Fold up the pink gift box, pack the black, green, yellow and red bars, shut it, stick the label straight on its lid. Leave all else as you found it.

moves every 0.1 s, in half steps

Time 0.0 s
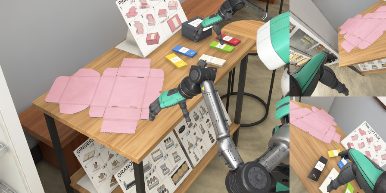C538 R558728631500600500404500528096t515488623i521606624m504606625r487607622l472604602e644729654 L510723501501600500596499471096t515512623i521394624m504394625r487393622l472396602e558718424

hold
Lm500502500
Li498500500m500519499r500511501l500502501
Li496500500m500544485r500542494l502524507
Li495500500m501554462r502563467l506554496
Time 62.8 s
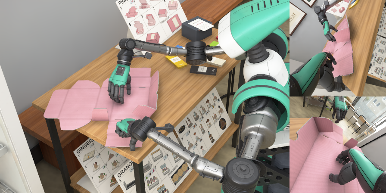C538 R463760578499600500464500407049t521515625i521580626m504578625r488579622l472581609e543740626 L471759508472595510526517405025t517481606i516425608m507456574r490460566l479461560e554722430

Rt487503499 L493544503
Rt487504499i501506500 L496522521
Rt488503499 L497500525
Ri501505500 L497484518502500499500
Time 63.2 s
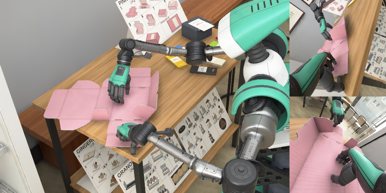C538 R463760578499600500464499407049t515516624i522581625m504578625r488579622l472581609e543740625 L471763509472596510526517405025t516481606i516425608m507456574r490460566l479461560e553724431

Rt492503500 L496474514503502498500
Ri501505501m499501500 L497466515503504498500t501499500
Rt496503500 L497460518503506498500
Rt497502500i500504501 L496454521505508496500
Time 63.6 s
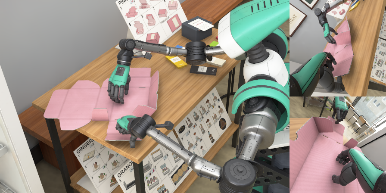C538 R463760577499600500464500407048t511516624i522580625m504578625r488579622l472581609e543740625 L471755512473595513524519405026t516482607i516425608m507456574r490460566l479461560e551724431

Rt498502500 L494450528506506495500
Rt499502501 L489444537509504495500
Rt500502501 L483442547509504495500
Rt501502501i500503501 L481440553509502495500e451504532
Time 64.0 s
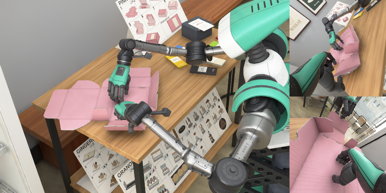C538 R463760577499600500464500407048t511517624i521580626m504579625r488579622l472581609e543740625 L470742519476595519520524405026t517482607i516425608m507456574r490460566l479461560e544726436

Rt502501500 L481446566509500495500
Rt502501500 L482452576509500498500t499499500
Rt503501500 L483466585510500503500
Rt504501500i500503500 L490480590510500503500
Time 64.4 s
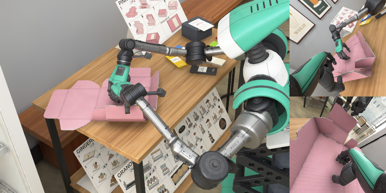C538 R463760577498600499465499406048t511516624i522579626m504579625r488579622l472581609e543740626 L468731535477594525520530407026t516482607i516425608m507456574r490460566l479461560e533727444

L495492593510500503500
Rt505501501 L499500595510500503500
Ri499502500 L497494548
Rt506501501 L492480473499500498500
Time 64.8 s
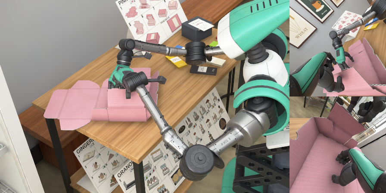C538 R463760577498600500465499406048t512516624i522580625m504579625r488579622l472581609e543740625 L469729552476592531519535409025t516481607i516425608m507456574r490460566l479461560e526729453

Rt506500501 L489456435495500497500e515474478
Rt507500501i499501500 L489434442492500496500
Ri498501501 L491444469493500498500
Rt508501501 L493478491496500498500
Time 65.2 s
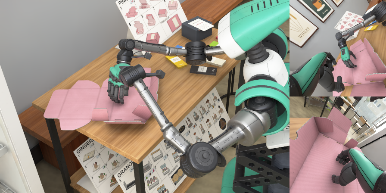C538 R463760577499600500465500406048t512516624i522579625m504579625r488579622l472581609e543739625 L468717540477594527520531407025t516481607i516425608m507456574r490460566l479461560e527723451

Rt509501501i498500501
R497548505t510501501
hold
Rt511501501 Lt501501501i500499502m500500501
Lt501506509i500492511m499499513r500501505l500501501
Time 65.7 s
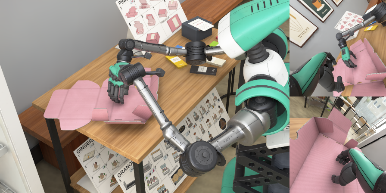C538 R463760577498600500466499406048t512516624i521579626m504579625r488579622l472581609e543739625 L468716540477594526520531407026t516482608i516424610m507457576r490460566l479461560e526723451

Rt512501501 Lt502516516i501480517m498485536r499497529l501502516
R498548504t512501501i498500500 Lt500525514i503475512m498453546r498469552l499488540
Rt512501501 L494504502t499522507i505482504m499442534r498444546l494454545
Ri499499500 Lt500514501i504492500m500456512r499446524l492435523
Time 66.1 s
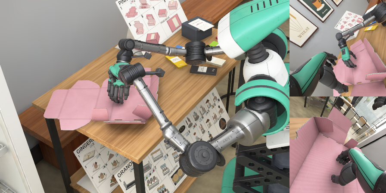C538 R463760577498600500465500406049t513516624i520579625m504579625r488579622l472581609e543739625 L468716540477594526520531407092t517508624i520396625m504406626r488419622l475432609e526723451

Rt513501500 Lt498505499i502497499m500479500r499464503l495454502
Lt498502499i501499500m500493499r500483498l499478493
Lr500492498l500492496
Rt514502501i500499501
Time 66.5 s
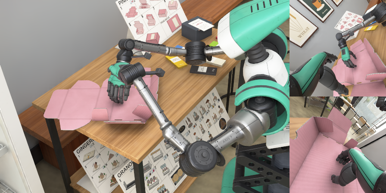C538 R462760577498600500466499406049t513515624i520579625m504579625r488579622l472581609e543739625 L468716540477594526520531407096t515512623i521394624m504394625r488394622l472396602e526723451

Ri500498501
Rt514502501
Ri500498500
hold
Rt515502500
hold
Ri500497500
hold
hold
Rt515502500
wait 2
Ri500496499
Rt516502500
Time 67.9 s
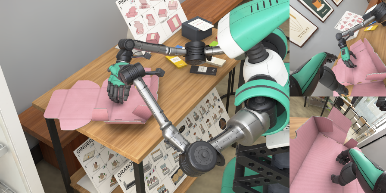C538 R462760577498600500465500406049t514515624i521579625m504579625r488579622l472581609e542739625 L468716540477594526520531407096t515512623i521394624m504394625r488394621l472396602e526723451

hold
Ri499495500
hold
Rm501500501
Ri499495501e510510522
Rt516503500e511498532
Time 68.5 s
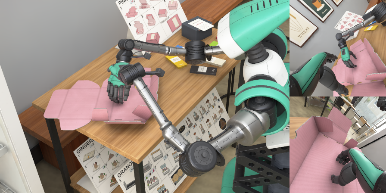C538 R462760577498600501466500406049t514515624i521579625m504578625r488579622l472581609e542738626 L468716540477594526520531407096t515512623i521394624m504394625r488394621l472396602e526723451

Rt515504500e510492535
Rt511504500e509490531
Re508488529
Rt507503500i501495500e507488525
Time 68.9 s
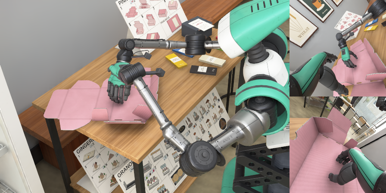C538 R463760577498600500465499406048t524516624i520578626m504578626r488579622l472581609e543731632 L468716540477594526520531407096t515512623i521394624m504394625r488394621l472396602e526723451

Rm499500500
R499548506t504502501
Rt502502501
Rt501502500i501495499
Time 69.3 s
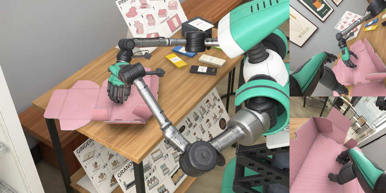C538 R462760577499600500464500407047t525516625i520578626m504578626r488579622l472581609e543729633 L468716540477594526520531407096t515512623i521394624m504394625r488394621l472396602e526723451

Rt499501500
Rt498501500
Rt496501501m501500500
Rt495502501
R499534506t493500501i501499500m501502500r500502500l500501500 L493506503499502498500t500498501i500502501m500502500r500502500l500501501
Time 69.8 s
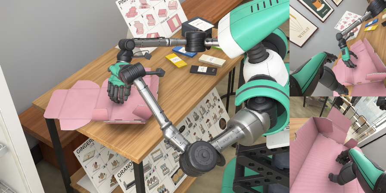C538 R463760577499600500464500407047t523516624i521577625m504578625r488579622l472581609e543729633 L468716540477594526520531407096t515512623i521394624m504394625r488394621l472396602e526723451

R498498507t491499500 L493514511495504497500
R502460512497502500500t489497500i501502500m501505500r500503500l500503500e502480512 L494520518491506492500t500496501i500504501m500504500r500504500l500503501
R514430524498508501500t494496500i500503500m500504500e513470533 L498518520491506492500l500502501
R532424541498516501500t500496500i499505500m500502500r500502500e526472551 L504514517491508492500t500496501i500501500m500503500r500503500
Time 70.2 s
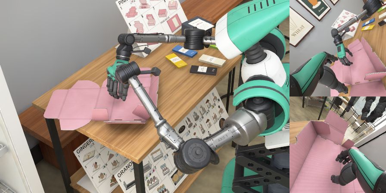C538 R463752580500600500461500408052t513514625i522578625m505582625r488582622l472584609e544725636 L467719543482596522518525405093t515508624i521401626m504398625r488398622l472399604e523722455

R543438557499522498500t502496499i499505500m499501500r500503500l500503500 L504518517491508492500t500495501i500497499m500501500r500502500l500502501
R547450565499526498500t502497499i499504500m500501500 L499520518491508492500t500499500i500494498m500501500r500501500l500501501
R552462561500528497500t501496500i500504500m500503500r500503500l501501500 L499524518491506492500t500498500i500498499m500504500r500503500l500499500
R558472553500530497500i500503500r500503500l501502500 L499520518491506492500t500497500i500499499m500505500r500505500l500502501
